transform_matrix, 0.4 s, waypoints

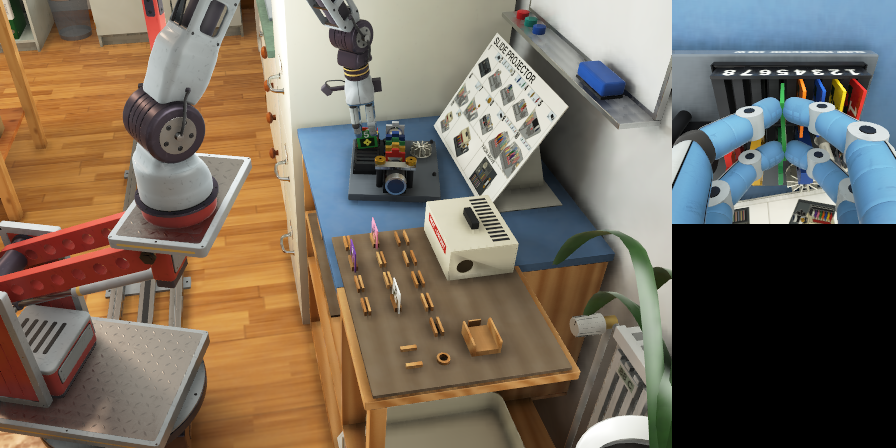R 636 358 108, 14 5 -99, -14 99 3, 0, tips 19 -8 146, 18 7 146, -18 7 146, -18 -7 146. Base. Camera 821 -1081 924, -14 78 -61, 99 17 -1
matrix: -0.980 -0.137 0.142 0.636 -0.132 0.990 0.049 0.358 -0.147 0.030 -0.989 0.108; gripper: 0.000; thumb: 0.019 -0.008 0.146; index: 0.018 0.007 0.146; middle: -0.018 0.007 0.146; ring: -0.018 -0.007 0.146
base: 0.000 0.000 0.000

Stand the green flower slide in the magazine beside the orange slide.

matrix: -0.980 -0.135 0.145 0.633 -0.129 0.990 0.051 0.357 -0.151 0.031 -0.988 0.103; thumb: 0.019 -0.004 0.144; index: 0.018 0.000 0.143; middle: -0.018 -0.002 0.142; ring: -0.018 0.000 0.143
